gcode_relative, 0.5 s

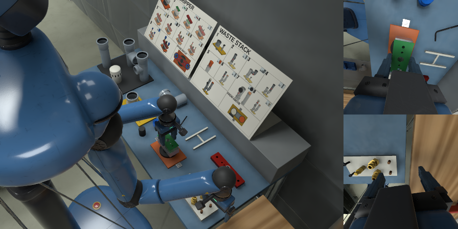R 328 -454 93, 0 0 -100, 0 -100 0, 94. L 407 -107 101, 0 0 -100, 99 -16 0, 48. Base. Camera -120 -689 1204, 44 47 -77, 72 -69 0

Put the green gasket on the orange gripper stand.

T2 G91 G1 X0.6 Y-1.3 Z-13.5 A0.0 B0.0 C0.0 S41.5
